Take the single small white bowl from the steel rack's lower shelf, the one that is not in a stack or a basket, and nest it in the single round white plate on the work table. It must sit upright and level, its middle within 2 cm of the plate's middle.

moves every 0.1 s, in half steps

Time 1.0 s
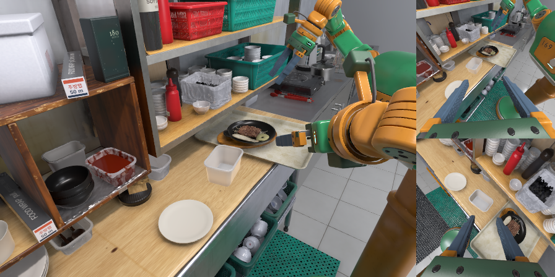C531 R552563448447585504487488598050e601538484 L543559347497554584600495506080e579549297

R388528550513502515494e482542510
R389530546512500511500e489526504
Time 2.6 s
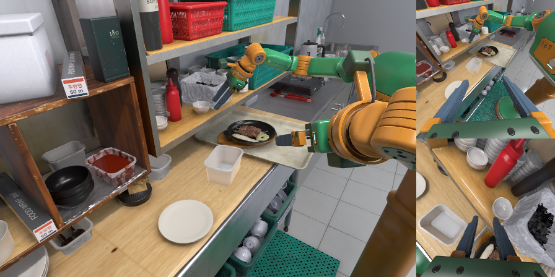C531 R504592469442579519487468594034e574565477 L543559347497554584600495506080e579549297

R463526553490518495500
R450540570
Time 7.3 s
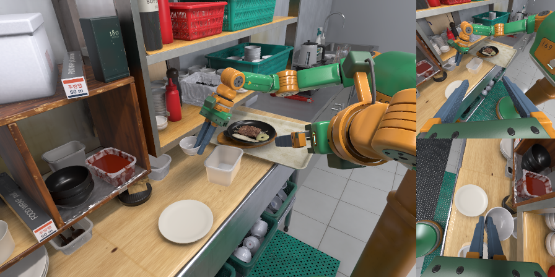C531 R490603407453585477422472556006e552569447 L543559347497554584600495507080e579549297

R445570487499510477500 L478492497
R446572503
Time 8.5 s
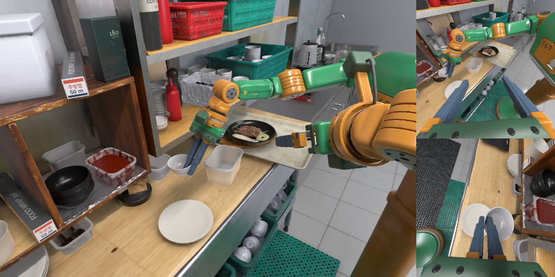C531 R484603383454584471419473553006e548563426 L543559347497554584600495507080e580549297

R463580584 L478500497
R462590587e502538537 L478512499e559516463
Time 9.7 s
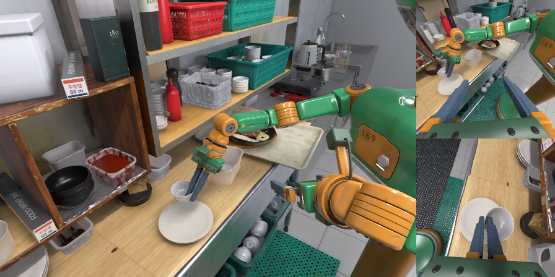C531 R484627383454584470419474553006e548587426 L543583347497554584600495507080e581573296

R468610568e503564535 L486542496e560544465
R468608568e503564535 L488544496e560546465
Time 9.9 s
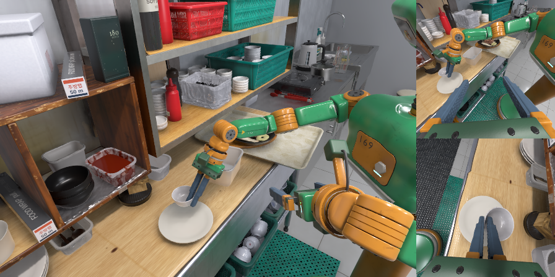C531 R484632383454584470419474552006e548592426 L543588347496554584600495507080e581578295

R467606566506520481500e501564535 L488542496e558544466
R467600564e503560533 L488540496e556544466
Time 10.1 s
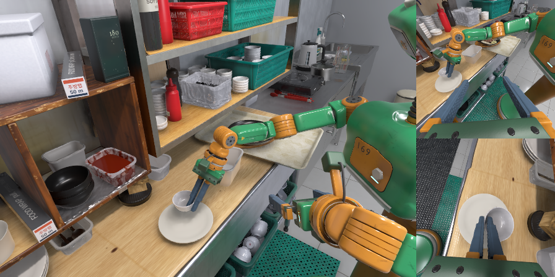C531 R484637383454584470419474553006e548597427 L543593347496554584600495507080e581583295

R468592561e502552531 L489532497e556538466
R469580563e500544532 L491520497e553528470
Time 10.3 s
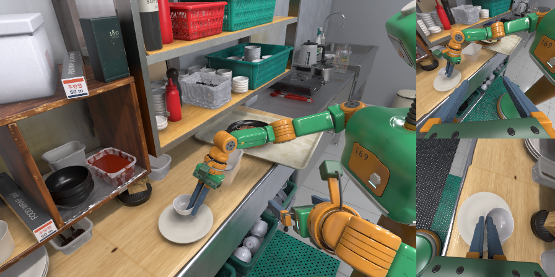C531 R484641383454584470419474553006e548601427 L543598347496554584600495507080e581587295

R469568563
L488500496
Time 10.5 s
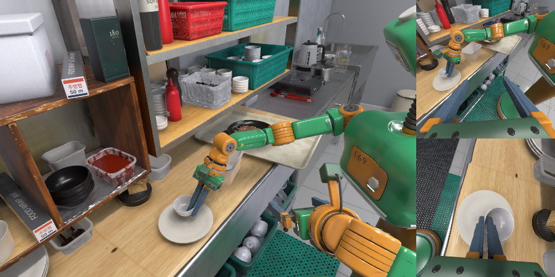C531 R484642383454584471419474553006e548604427 L543598347496554584600495507080e581589295

hold
R469556559
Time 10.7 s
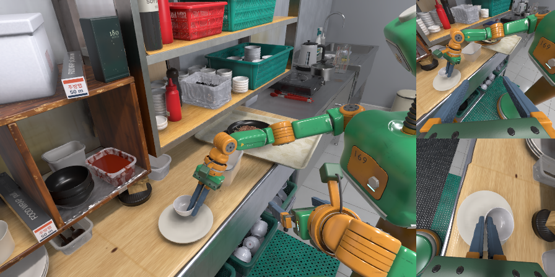C531 R484642383454584471419474553006e548603427 L543598347496554584600495507080e581589295

hold
hold
R467562553 L489498497
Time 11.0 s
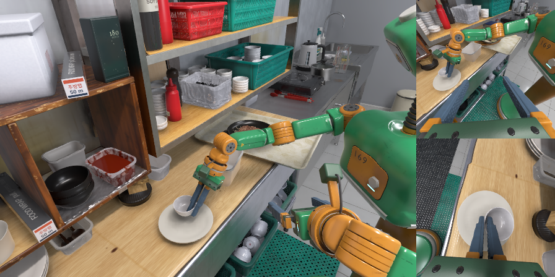C531 R484642383454584471419474553006e548603427 L543598347496554584600495507080e581589295

R467566547504522482500
R468570542
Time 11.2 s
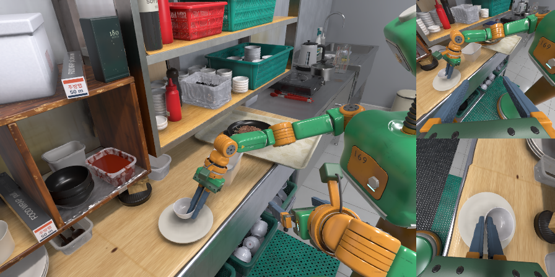C531 R484643381453583470420474554006e548603426 L543598347496554584600495507080e581589295

R467574545506522481500
R467574551506522481500
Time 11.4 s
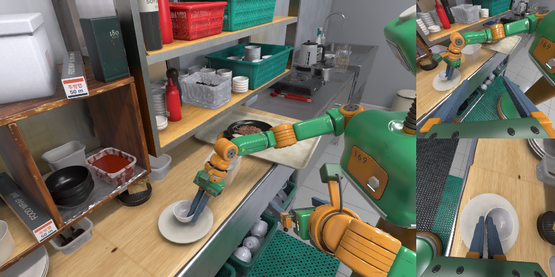C531 R484645380453583470420474554006e548604424 L543598347496554584600495507080e581589295

R466572556
R467570558
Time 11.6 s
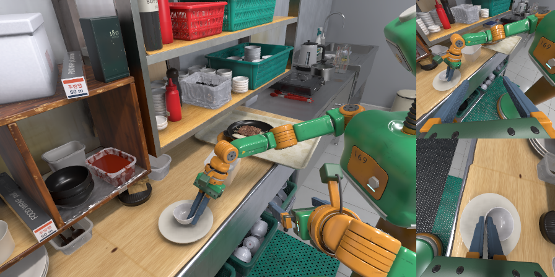C531 R484647379453583470421475555006e548604423 L543598347496554584600495507080e581589295

R467566560
R465562560
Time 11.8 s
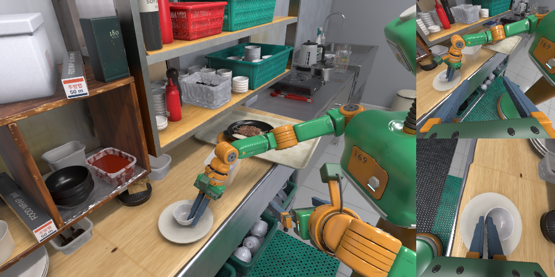C531 R484647379453583471421475555006e548605423 L544598347496554584600495507080e581589295

hold
hold
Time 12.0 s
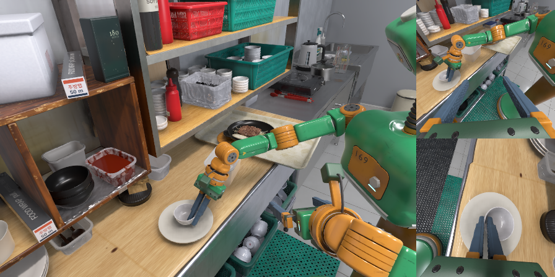C531 R484647379453583471421474555006e548605423 L544598347496554584600496507080e581589295

hold
R467562566509520482500
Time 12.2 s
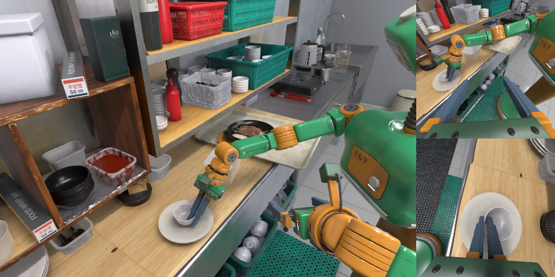C531 R484647379453583471421474555006e548604423 L543599347497554584600495507080e581589295

hold
hold
